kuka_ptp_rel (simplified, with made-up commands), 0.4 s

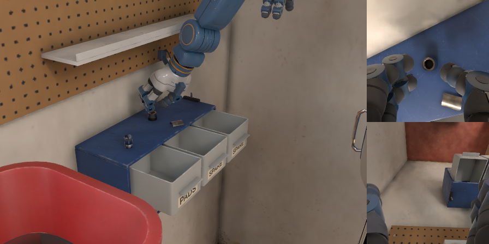R joints 12 31 21 105 -39 55 -58, 470 -170 1193, 0 0 -100, 0 100 0, 115, tips 0 -72 116, 15 70 117, -15 70 117. L joints -15 75 -26 76 -18 0 94, 669 128 977, 55 1 -84, -31 -92 -22, 29, tips 0 27 116, 15 -26 118, -15 -26 118. Torso joints 389. Camera 110 886 1357, 48 -76 -43, -84 -54 1

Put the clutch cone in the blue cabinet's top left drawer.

R: PTP_REL {A1 0.04, A2 -0.15, A3 0.02, A4 0.20, A5 0.01, A6 -0.09, A7 0.02}
L: PTP_REL {A1 3.18, A2 4.86, A3 1.65, A4 -8.09, A5 -0.02, A6 2.45, A7 -0.99}
